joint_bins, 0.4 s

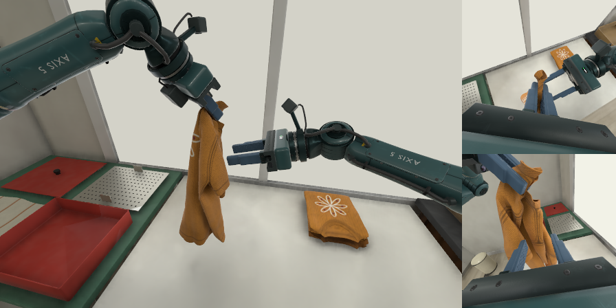R joints 85 26 -83 84 -37 38 -59, 516 92 1132, 0 96 -26, 100 -1 -3, 48. L joints 109 47 -76 105 -90 78 24, 516 139 1228, 56 -33 -76, -59 -81 -8, 7. Torso joints 412. Base. Head 12 30. Camera 118 19 1365, 85 18 -50, 21 -98 0

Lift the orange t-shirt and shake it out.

128 112 126 117 126 126 131 110 128 128 128 128 128 128 128 18 128 128 128 128 128 128
